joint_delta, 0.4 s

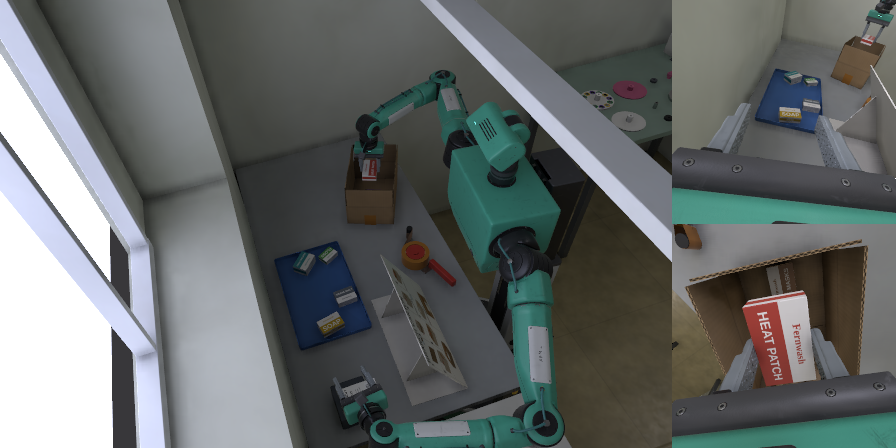R joints 98 103 -99 131 88 -90 -43, 340 -484 251, 0 0 -100, 95 -31 0, 54. L joints 41 69 -37 86 146 -71 100, 599 385 331, 21 -94 -26, -98 -21 -1, 70. Torso joints 691. Base. Camera 641 981 1635, -6 -66 -75, -98 19 -8

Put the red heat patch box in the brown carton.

R447481450494443585519496 B500500500
